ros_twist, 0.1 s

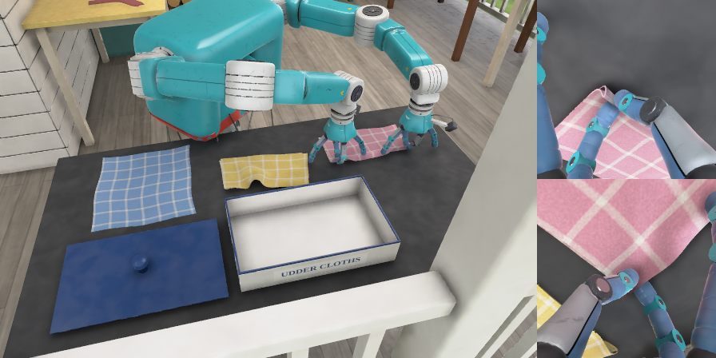R 452 -23 19, 0 1 -100, 70 -72 -1, 0, tips 0 4 122, 75 0 121, 0 17 122, -75 0 122. L 606 119 19, 1 0 -100, 70 -72 1, 0, tips 0 -4 121, 75 0 122, 0 -18 121, -75 0 122. Base. Camera 786 -804 719, -43 59 -69, 82 57 -3

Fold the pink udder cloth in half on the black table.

right_twist: {linear: {x: 0.020, y: -0.011, z: 0.002}, angular: {x: 0.00, y: 0.00, z: 0.00}}
right_gripper: {position: 0.000}
right_thumb: {thumb_x: 0.000, thumb_y: -0.091, thumb_z: 0.033}
right_index: {index_x: 0.042, index_y: 0.000, index_z: -0.021}
right_middle: {middle_x: 0.000, middle_y: 0.061, middle_z: 0.032}
right_ring: {ring_x: -0.042, ring_y: 0.000, ring_z: -0.021}
left_twist: {linear: {x: 0.014, y: -0.012, z: 0.001}, angular: {x: 0.00, y: 0.00, z: 0.00}}
left_gripper: {position: 0.000}
left_thumb: {thumb_x: 0.000, thumb_y: 0.094, thumb_z: 0.037}
left_index: {index_x: 0.044, index_y: 0.000, index_z: -0.020}
left_middle: {middle_x: 0.000, middle_y: -0.053, middle_z: 0.028}
left_ring: {ring_x: -0.040, ring_y: 0.000, ring_z: -0.020}
cmd_vel: {linear: {x: 0.000, y: 0.000}, angular: {z: 0.00}}
